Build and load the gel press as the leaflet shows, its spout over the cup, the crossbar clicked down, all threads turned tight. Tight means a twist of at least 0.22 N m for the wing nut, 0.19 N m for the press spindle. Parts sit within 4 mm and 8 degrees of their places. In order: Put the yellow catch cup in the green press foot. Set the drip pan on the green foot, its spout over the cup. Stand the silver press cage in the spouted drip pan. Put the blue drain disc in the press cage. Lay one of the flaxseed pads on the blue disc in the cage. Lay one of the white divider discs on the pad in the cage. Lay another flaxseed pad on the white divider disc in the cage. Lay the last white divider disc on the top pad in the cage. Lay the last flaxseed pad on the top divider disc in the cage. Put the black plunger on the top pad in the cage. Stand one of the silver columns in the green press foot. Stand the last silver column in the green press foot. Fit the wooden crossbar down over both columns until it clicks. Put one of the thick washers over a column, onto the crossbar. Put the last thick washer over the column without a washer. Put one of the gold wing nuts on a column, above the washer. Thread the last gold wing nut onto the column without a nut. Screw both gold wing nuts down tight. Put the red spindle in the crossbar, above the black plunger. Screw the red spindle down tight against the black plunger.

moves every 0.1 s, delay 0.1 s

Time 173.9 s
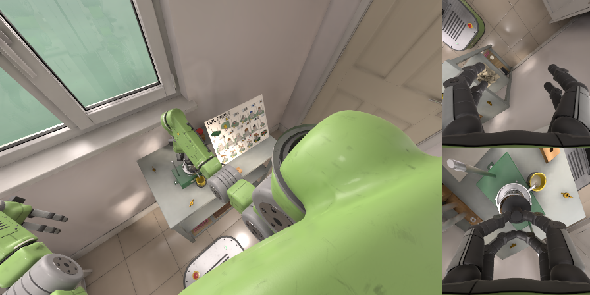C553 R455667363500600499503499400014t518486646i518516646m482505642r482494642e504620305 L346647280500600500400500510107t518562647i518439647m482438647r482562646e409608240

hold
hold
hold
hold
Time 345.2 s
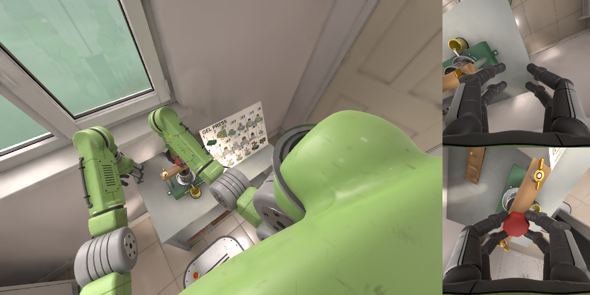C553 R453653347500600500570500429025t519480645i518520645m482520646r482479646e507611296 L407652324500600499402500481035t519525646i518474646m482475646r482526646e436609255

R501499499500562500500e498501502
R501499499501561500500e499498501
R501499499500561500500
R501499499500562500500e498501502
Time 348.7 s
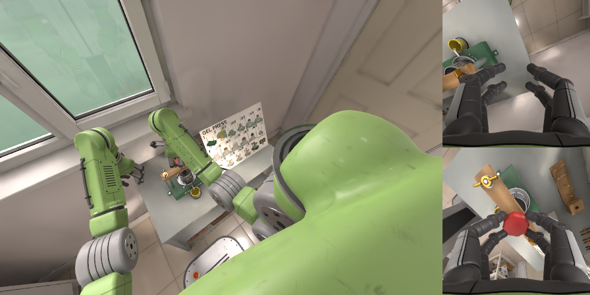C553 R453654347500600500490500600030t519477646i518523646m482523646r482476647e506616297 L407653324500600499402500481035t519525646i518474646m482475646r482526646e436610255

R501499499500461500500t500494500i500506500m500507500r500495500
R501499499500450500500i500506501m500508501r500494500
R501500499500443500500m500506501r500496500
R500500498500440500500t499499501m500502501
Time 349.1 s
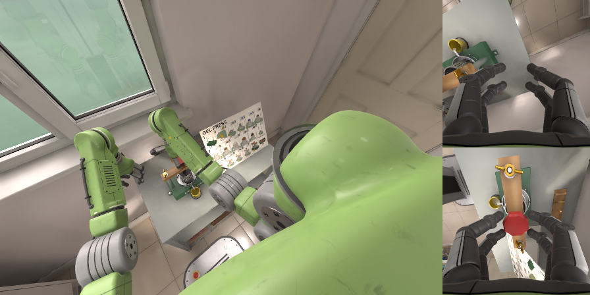C553 R453654347500600500431500573042t519471646i518529646m482530646r482471646e507613297 L407653324500600499402500481035t519525646i518474646m482475646r482526646e436610255

R500499499500439500500
R501499499500439500500m500499500
R501500499500440500500
R501500499500440500500r500500501
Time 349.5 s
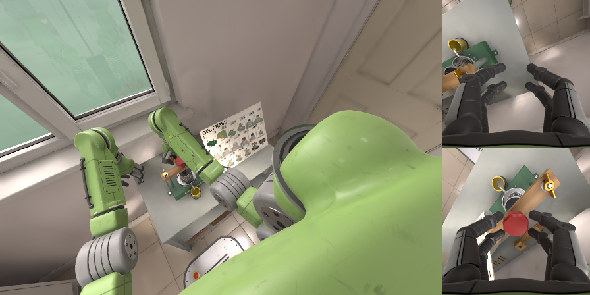C553 R453654347500600500400500495042t518471647i518529646m482530647r482471646e508609296 L407653324500600499402500481035t519525646i518474646m482475646r482526646e436610255

R501499499500440500500
R501499499500440500500
R500499499500440500500e499496501
R500499499501440500500
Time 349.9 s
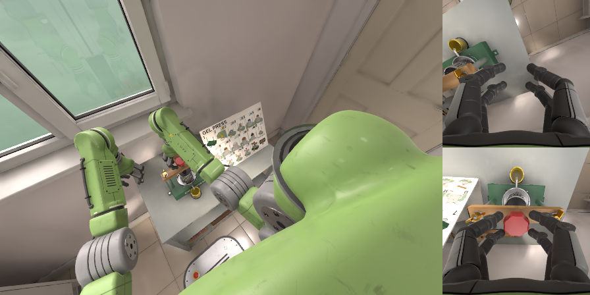C553 R453653347500600500446500416042t518471647i518529646m482530647r482470647e508606295 L407653324500600499402500481035t519525646i518474646m482475646r482526646e436610255

R500499499501439500500e499500501
R501499499500439500500e499502501 Le499499501
R501500499500440500500e498502502
R501499499500440500500e499499501
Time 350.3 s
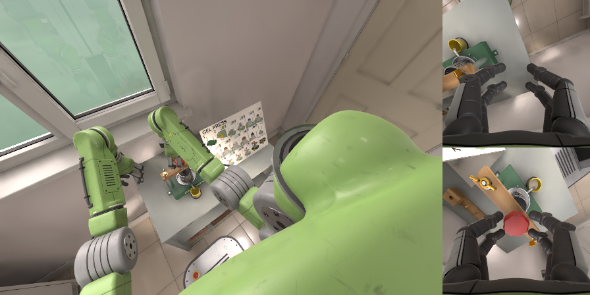C553 R453653347500600500519500402042t518471647i518529646m482530647r482470647e508605295 L407652324500600500402500481035t519525646i518474646m482475646r482526646e436609255

R501499499500440500500e499500501
R500499499500440500500e499501501
R500499499501440500500e499500501
R500499499501439500500e499500500
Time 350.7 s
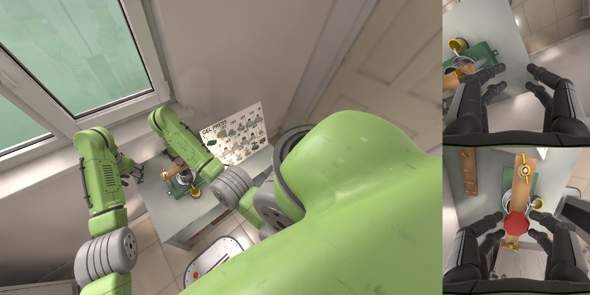C553 R453653347500600500591500459042t518471647i518529646m482530647r482470647e508605295 L407653324500600499402500481035t519525646i518474646m482475646r482526646e436609255

R501499499500439500500e499501501
R501500499500440500500e499501501
R501499499500440500500e499499501
R501499499500439500500e499500501
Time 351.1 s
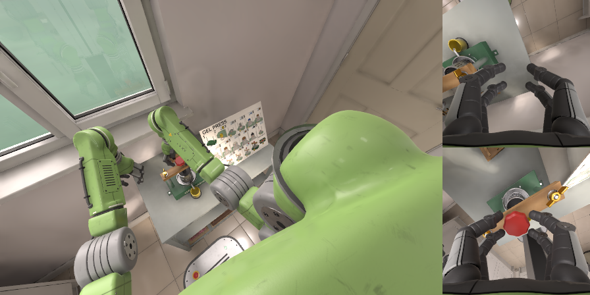C553 R453653347500600500591500542042t518471647i518529646m482530647r482470647e508605295 L407653324500600499402500481035t519525646i518474646m482475646r482526646e436609255

R501499499500452500500
R500500499500475500500
hold
hold
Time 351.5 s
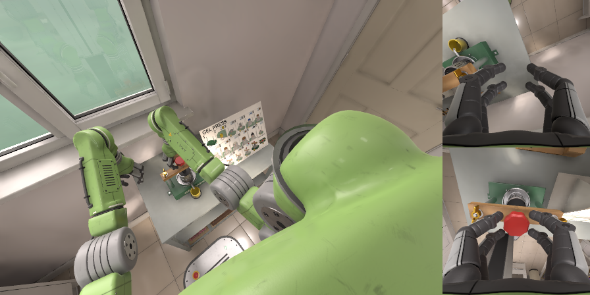C553 R453653347500600500572500569042t518471647i518529646m482530647r482470647e508605295 L407652324500600499402500481035t519525646i518474646m482475646r482526646e436609255

R501499499
Rt500505500i500495500m500494500r500506500
R501499499500502500500i500490500m500489500
R501499499500503500500t500505500i500494500m500495500r500506500
R501499499500503500500t500505500i500495500m500495500r500506500
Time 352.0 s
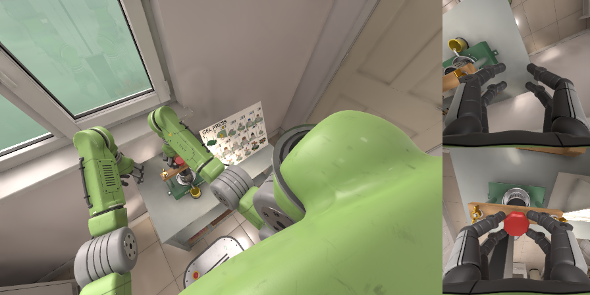C553 R453653347500600500574500567031t518476647i518523647m482523647r482476647e508605295 L407652324500600499402500481035t519525646i518474646m482475646r482526646e436609255

R500500499500508500500t500505500i500501500m500500499r500505500
R500500499501518500500t500506498i500491497m500490497r500509497
R501500499501533500500t500515494i500475490m500474490r500523490
R501500499500548500500t500524489i500463482m500462481r500535482
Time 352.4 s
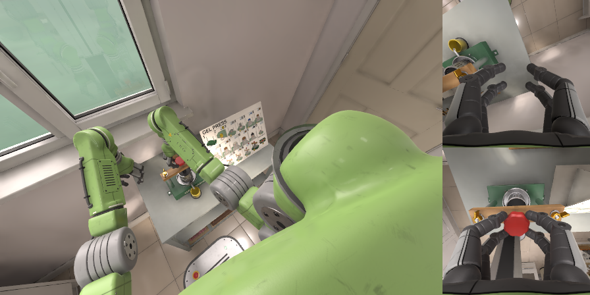C553 R453653347500600500588500547027t518479646i518522646m482522646r482479647e508606295 L407652324500600500402500481035t519525646i518474646m482475646r482526646e436609255

R501499499500558501500
R500499499500561501500i500466483m500465483
R500499499500562500500t500522490i500467484m500466484r500533484
R500498499500562500500i500468484m500467484
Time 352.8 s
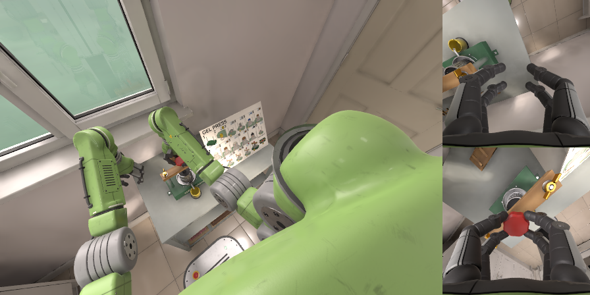C553 R453653347500600500594500465025t519479646i518520646m482520646r482479646e507611296 L407652324500600499402500481035t519525646i518474646m482475646r482526646e436609255

R500499499500562500500t500521490r500532484e498503502
R500499499500561500500e499498501
R500498499500561500500
R500498499500562500500t499522491i500467484r500533484e497502501
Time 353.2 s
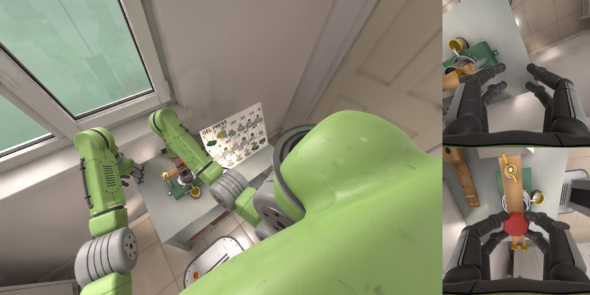C553 R453654347500600500534500406025t519480646i518520646m482520646r482479646e507613296 L407653324500600499402500481035t519525646i518474646m482475646r482526646e436610255

R500498499500562500500t499523490i500466483m500466483r500534483e498499501
R500498499500562500500e499497500
R500498499501562500500e498499501
R500498499501561500500e498500501
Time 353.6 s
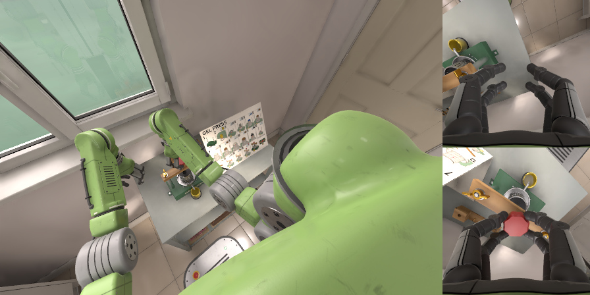C553 R453654347500600500440500420025t519480646i518520646m482520646r482479646e507614296 L407654324500600499402500481035t519525646i518474646m482475646r482526646e436610255

R500498499500561500500e498500501
R500498499500562501500e498500501
R500498499500562500500e499500501
R501498499500562500500e498499501
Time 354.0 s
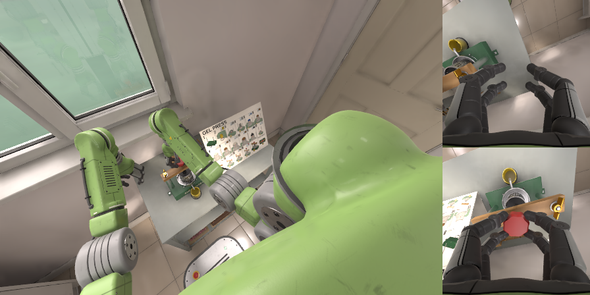C553 R453654347500600500401500483025t519480646i518520646m482520646r482479646e507614296 L407653324500600499402500481035t519525646i518474646m482475646r482526646e436610255

R500498499500562500500e498498501
R500498499500562500500e498500501
R501498499500562500500e498500501
R501498499500562500500e498500501
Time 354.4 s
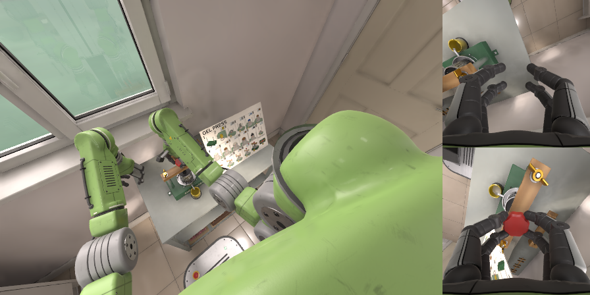C553 R453654347500600500424500565025t519480646i518520646m482520646r482479646e507614297 L407653324500600499402500481035t519525646i518474646m482475646r482526646e436610255

R500498499501562500500e500500501
R500498499501561500500
R500498499500548500500
R500498499500525500500
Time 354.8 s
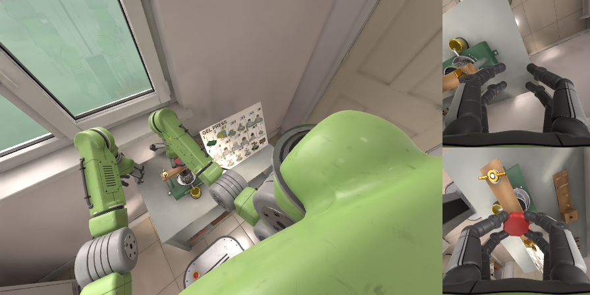C553 R453654347500600500495500600025t519480646i518520646m482520646r482479646e506616297 L407653324500600500402500481035t519525646i518474646m482475646r482526646e436609255

R500498499500508500500
hold
hold
R500498499500498500500t500511496i501482494m501482494r501518494
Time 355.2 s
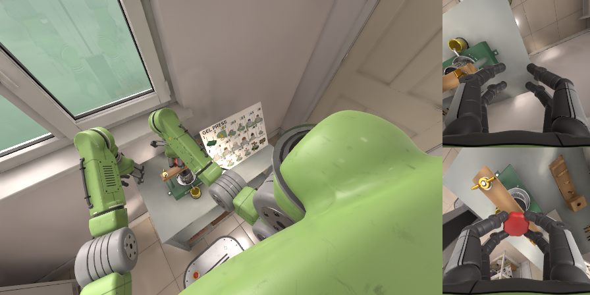C553 R453654347500600500502500600025t519480646i518520646m482520646r482479646e506616297 L407653324500600499402500481035t519525646i518474646m482475646r482526646e436609255

R500498499500497500500t499500500i500499500m500499500r500501500
R500498499500494500500t500499500i500501500m500501500r500499500
R500499498500490500500t500499500i500501500m500501500r500499500
R501499498500480500500t500499499i500501499m500502499r500499499
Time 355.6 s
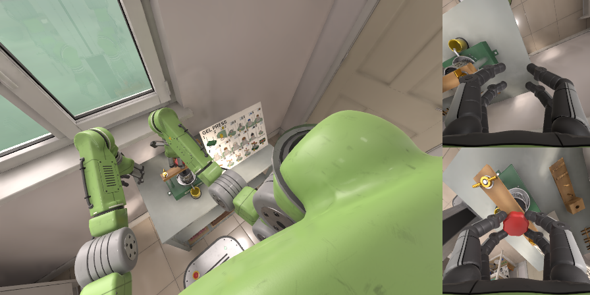C553 R453654347500600500494500600030t519477646i518523646m482522647r482476647e506615297 L407653324500600499402500481035t519525646i518474646m482475646r482526646e436609255

R501499499500468500500t500498499i500502499m500502499r500499499
R500499499500455500500t500493500i500506500m500507500r500494500
R500500499500445500500t500492501i500506500m500508500r500494500
R501500499500440500500t500495501i500505501m500505501r500496500
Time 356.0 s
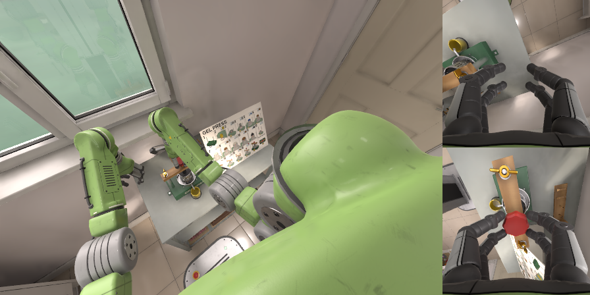C553 R453654347500600500431500572042t519470646i518528646m482529646r482471646e507613296 L407653324500600499402500481035t519525646i518474646m482475646r482526646e436609255

R501500499500440500500t500499500
R501499499500440500500
R501499499500440500500m500499500
R501499499500440500500
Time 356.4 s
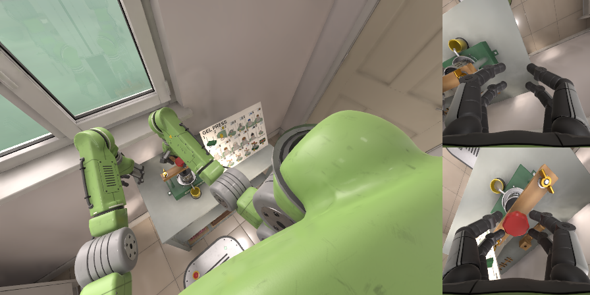C553 R453654347500600500400500496044t519470646i518530647m482530647r482470646e508609296 L407653324500600499402500481035t519525646i518474646m482475646r482526646e436609255

R501500499500440500500
R500500498500439500500
R500499499500439500500e499496500
R501499499501440500500e499500501
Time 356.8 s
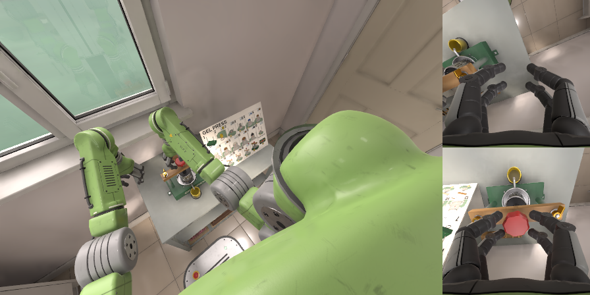C553 R453654347500600500430500428044t519470646i518530647m482530647r482470646e508606295 L407653324500600500402500481035t519525646i518474646m482475646r482526646e436609255

R501499499500440500500e499502501
R500499499500440500500
R500499499500440500500e499500501 Le499499501
R501499499501439500500e500501500
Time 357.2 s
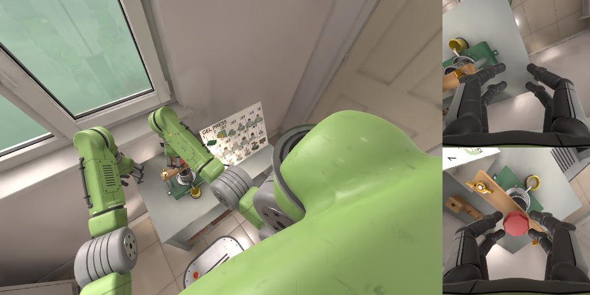C553 R453653347500600500519500402044t519470646i518530647m482530647r482470646e508605295 L407652324500600499402500481035t519525646i518474646m482475646r482526646e436609255

R501500499500439500500e499501501
R501499499500440500500e499499501
R501499499500440500500e499502501 Le499499501
R500499499501440500500
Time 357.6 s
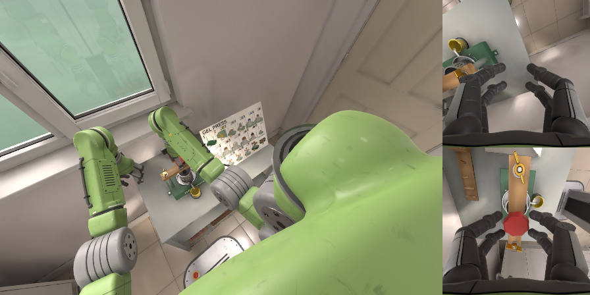C553 R453653347500600500586500450044t519470646i518530647m482530647r482470646e508605295 L407652324500600499402500481035t519525646i518474646m482475646r482526646e436608255

R500500499500440500500
R501499499500439500500
R501499499500439500500
R501499499500440500500
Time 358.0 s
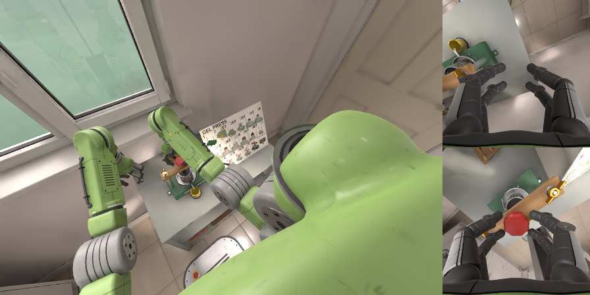C553 R453653347500600500595500533044t519470646i518530647m482530647r482470646e509602295 L407652324500600499402500481035t519525646i518474646m482475646r482526646e436608255

R500499499500444500500
R500499499500463500500
hold
hold
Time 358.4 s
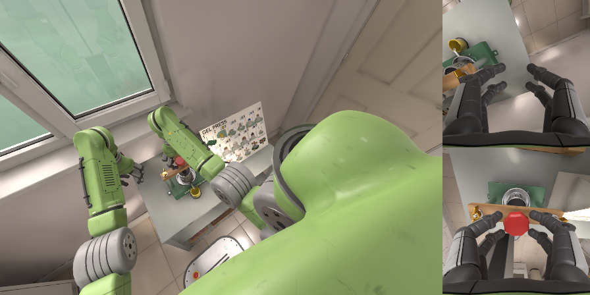C553 R453653347500600500572500569044t519470646i518530647m482530647r482470646e509599295 L407652324500600499402500481035t519525646i518474646m482475646r482526646e436608255

hold
hold
R501500499
R502501499
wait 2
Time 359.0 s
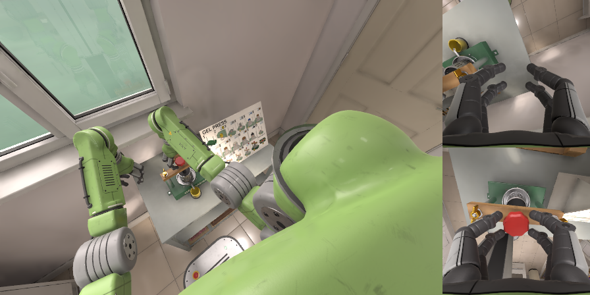C553 R453653347500600500572500569044t519470646i518530647m482530647r482470646e509599295 L407652324500600499402500481035t519525646i518474646m482475646r482526646e436608255

hold
R500499499500501501500t500504501i500494500m500494500r500505501e499506501 Le499499501
R500499499500502501500t500510501i500489500m500489500r500511501e499508501 Le499498501
R501500499500503500500t500503500i500494499m500494499r500505499
R501499499500504500500t499513496i500481494m500481494r500519494
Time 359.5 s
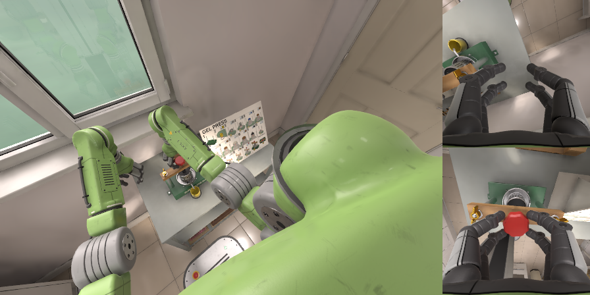C553 R453652347500600500574500567031t519476647i518523647m482523647r482476647e509600295 L407651324500600500402500481035t519525646i518474646m482475646r482526646e436607255

R500499499500513500500t499522491i500469486m500469486r500532485
R500499499500525500500t500528488i500462480m500462480r500539480
R500498499500541500500t500526488r500538480
R500498499501554500500m500463480
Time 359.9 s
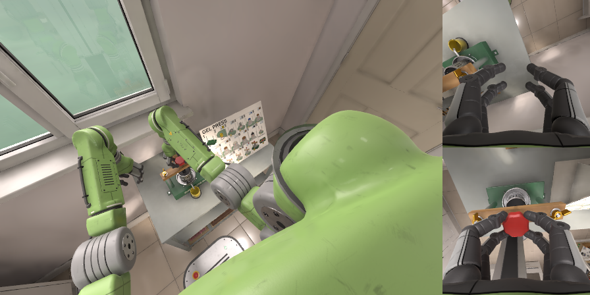C553 R453653347500600500592500539025t519479646i518520646m482520646r482479646e509602295 L407651324500600499402500481035t519525646i518474646m482475646r482526646e436607255

R500498499501560500500m500464481
R500498499500561500500t499524489r500536481
R501498499500562500500i500464481
R501498499500562500500
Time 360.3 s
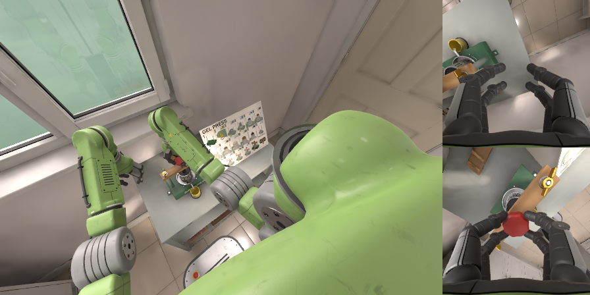C553 R453653347500600500584500446025t519479646i518520646m482520646r482479646e508607295 L407651324500600499402500481035t519525646i518474646m482475646r482526646e436607255

R500498499500562500500
R501498499500561500500
R501498499500561500500
R501498500500562500500e498503502
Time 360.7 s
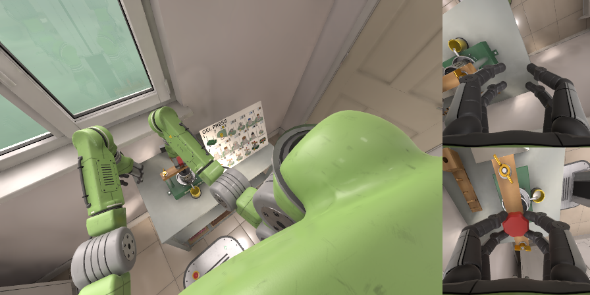C553 R453653347500600500524500403025t519479646i518520646m482520646r482479646e507612296 L407651324500600499402500481035t519525646i518474646m482475646r482526646e436607255

R501498499500562500500e499497501
R501498499500562500500e499497501
R501498499500562500500e498499501
R501498499500562500500
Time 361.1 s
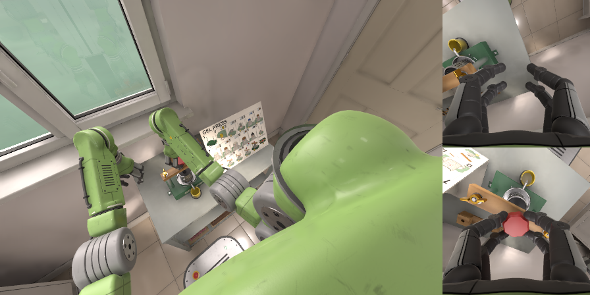C553 R453654347500600500440500420025t519479646i518520646m482520646r482479646e507613296 L407652324500600499402500481035t519525646i518474646m482475646r482526646e436608255

R501498499500561500500e497501502
R501498499500562500500e499497501 Le499503502
R501498499500562500500e500496501
R501498499500562500500e499498501
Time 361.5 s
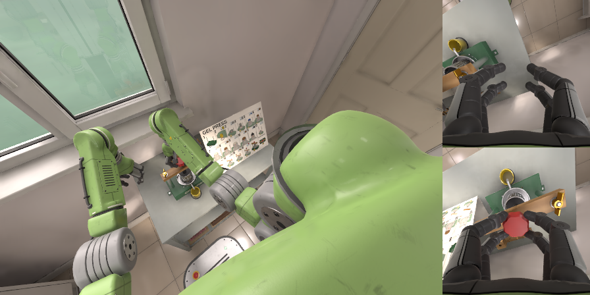C553 R453654347500600500400500494025t519479646i518520646m482520646r482479646e507613296 L407653324500600499402500481035t519525646i518474646m482475646r482526646e436609255

R501498499500561500500e499500501
R501498499500561500500e499500501
R501498499500562500500e499500501
R501498499500562500500
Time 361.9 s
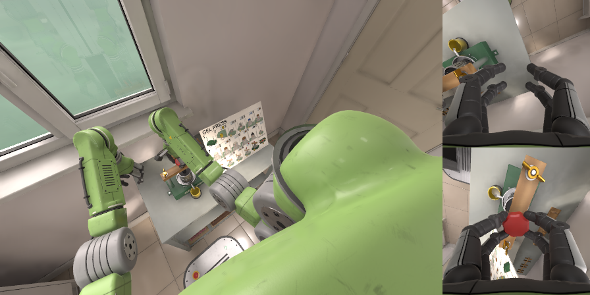C553 R453654347500600500431500573025t519479646i518520646m482520646r482479646e507613296 L407652324500600499402500481035t519525646i518474646m482475646r482526646e436608255

R501498499500562500500
R501498499501558500500
R501498499501537500500
R501498499500515500500
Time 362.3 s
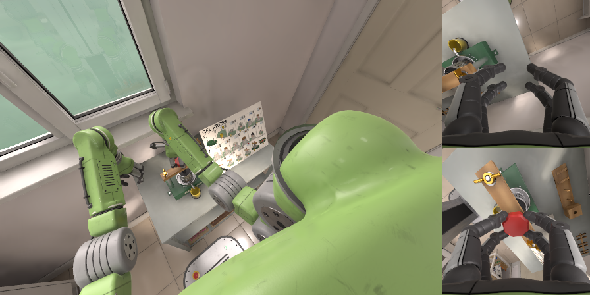C553 R453654347500600500499500600025t519479646i518520646m482520646r482479646e506617297 L407652324500600499402500481035t519525646i518474646m482475646r482526646e436608255

Rt499521491i500467484m500467484r500533484
Rt499516494i500474489m500474489r500526489
Rt499518493i500472488m500472488r500528488
Rt499517494i500474489m500474489r500527489
R501497498
Rr500526489
Rt499518493i500472488m500473488r500528488
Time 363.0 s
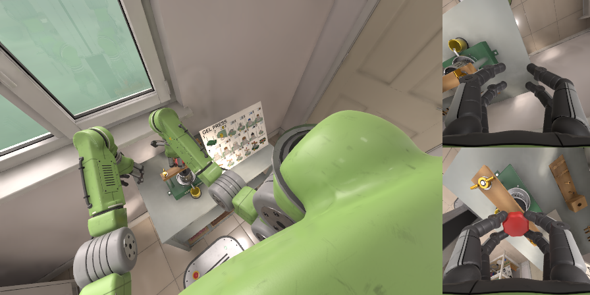C553 R453654347500600500502500600026t519479646i518520646m482520646r482479646e506617297 L407652324500600499402500481035t519525646i518474646m482475646r482526646e436608255

Rt499516494i500475489m500475489r500526489
hold
Rt499518492i500472487m500472487r500528487
Rt500509497i500485495m500485495r500515495
R501497499500498500500t500500501i500499500m500499500r500501500
R501497499500495500500t500499500i500501500m500501500r500499500
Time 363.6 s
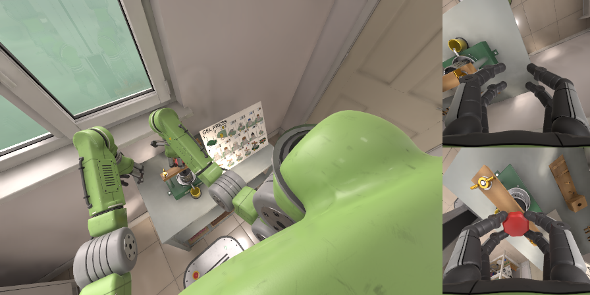C553 R453654347500600500501500600027t519478646i518521646m482521646r482478647e506617297 L407652324500600499402500481035t519525646i518474646m482475646r482526646e436608255

R501498499500493500500t500499500i500501500m500501500r500499500
R501498498501485500500t500498499i500501499m500502499r500499499e501494499 Le499501502
R501499499500474500500t500498499i500502499m500502499r500498499
R500499499500461500500t499494500i500506500m500507500r500494500
